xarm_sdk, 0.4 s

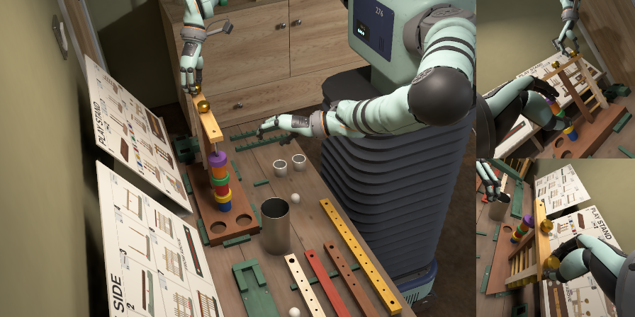R 547 -53 297, 0 0 -100, 65 76 0, 15, tips 13 25 105, 18 53 106, 3 52 106. L 410 130 220, 43 -44 -79, -81 22 -55, 46, tips 13 -10 104, 18 -69 105, 3 -69 105. Base. Camera 691 941 882, -18 -75 -64, -95 30 -9
right.set_servo_cartesian([546.8, -52.7, 296.9, -179.8, -0.1, 139.6])
right.set_gripper_position(157)
right.move_thumb(12.8, 24.8, 104.6)
right.move_index(18.1, 52.8, 105.9)
right.move_middle(3.1, 51.6, 105.9)
left.set_servo_cartesian([410.3, 130.2, 220.3, -145.1, -15.1, -115.3])
left.set_gripper_position(487)
left.move_thumb(12.5, -10.0, 104.1)
left.move_index(17.6, -68.7, 105.3)
left.move_middle(3.2, -68.8, 105.1)
base.move(0.0, 0.0, 0.0)

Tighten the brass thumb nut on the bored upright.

right.set_servo_cartesian([547.3, -52.7, 296.4, -179.7, -0.1, 137.8])
right.set_gripper_position(0)
right.move_thumb(17.6, 57.4, 87.7)
right.move_index(16.0, 29.1, 94.0)
right.move_middle(4.0, 39.3, 99.5)
left.set_servo_cartesian([410.2, 130.3, 220.3, -145.1, -15.1, -115.3])
left.set_gripper_position(491)
left.move_thumb(12.6, -9.7, 104.1)
left.move_index(17.6, -68.8, 105.3)
left.move_middle(3.2, -69.0, 105.1)
base.move(0.1, -0.1, 0.0)
